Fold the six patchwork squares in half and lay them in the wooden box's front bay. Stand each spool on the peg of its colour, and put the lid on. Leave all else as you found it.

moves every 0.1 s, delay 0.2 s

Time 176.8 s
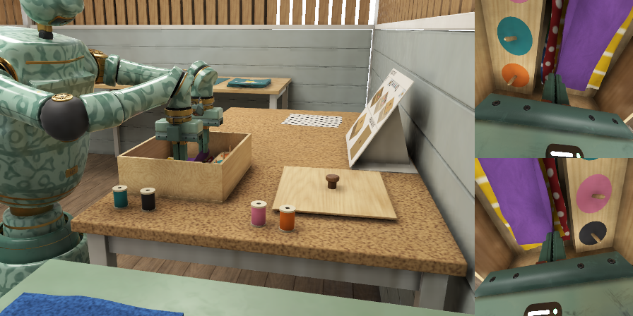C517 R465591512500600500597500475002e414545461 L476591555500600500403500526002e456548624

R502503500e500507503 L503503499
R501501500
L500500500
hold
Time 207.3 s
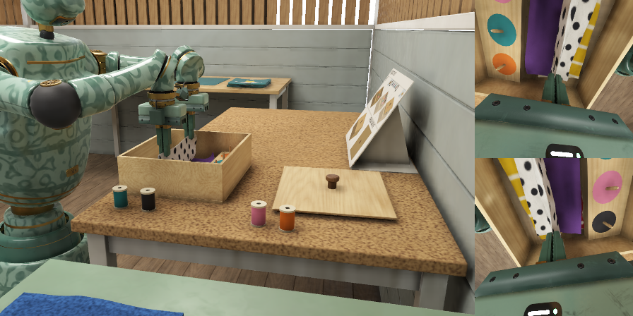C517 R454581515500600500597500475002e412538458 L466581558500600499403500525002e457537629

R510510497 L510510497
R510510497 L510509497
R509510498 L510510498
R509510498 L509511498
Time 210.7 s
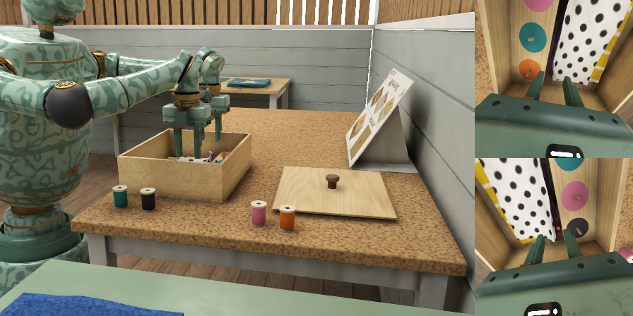C517 R469579511500600500597500475046e416539464 L480579554500600500403500525046e458538622

R500482500 L499482500
hold
hold
hold
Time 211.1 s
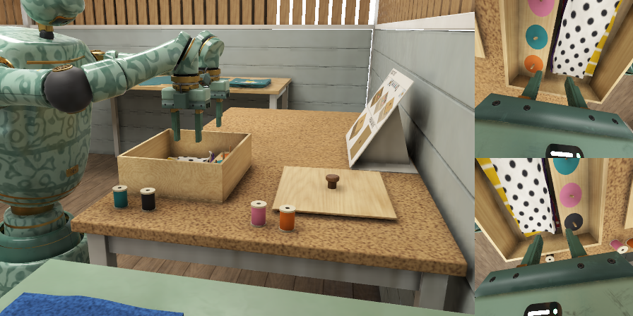C517 R469570511500600500597500475046e417531464 L480570554500600500403500525046e458530621

R496499496 L501498505
R492499490 L503498512
R489500482 L506497520
R486500477e486505479 L508496526
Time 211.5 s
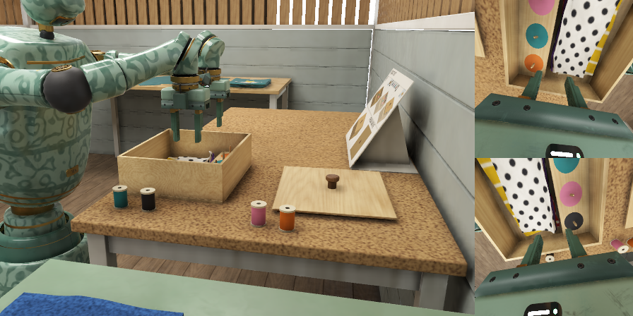C517 R469570510500600500597500475046e416531464 L481570555500600500403500525046e458530622

R484500475 L509496530
R483500474 L509496530e497503522
R484500474 L508496530
R484500474 L509496530
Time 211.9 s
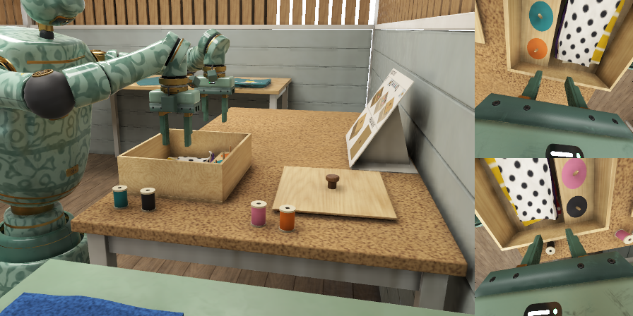C517 R463571500500600500597500475046e411533456 L484569566500600500403500525046e457530630

R484500474 L508496530
R484501475 L508496529
R485505476 L508496528
R485510478 L508496527
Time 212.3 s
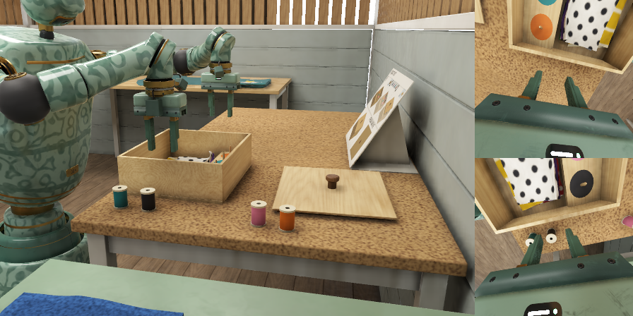C517 R456571490500600500597500475046e402533447 L488568578500600500403500525046e455531639

R488517483 L507496523
R490523488 L505497518
R493524493 L504498513
R495521495e493518497 L503499510
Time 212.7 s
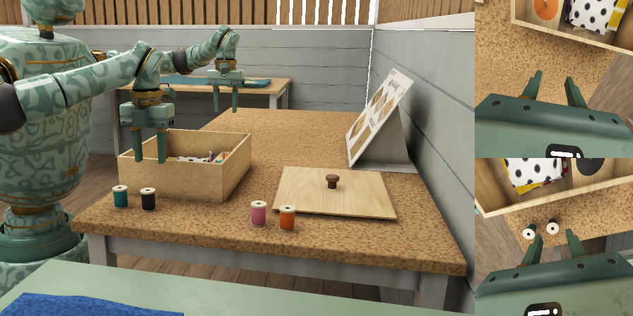C517 R450576482500600500597500475046e395536440 L492566588500600500403500525046e453530646

R496516497 L502499507
R497511498 L501499505
hold
hold
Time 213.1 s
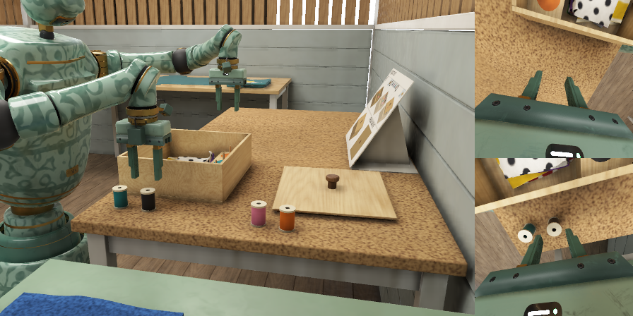C517 R448585479500600500597500475046e391543439 L493566592500600500403500525046e453531649

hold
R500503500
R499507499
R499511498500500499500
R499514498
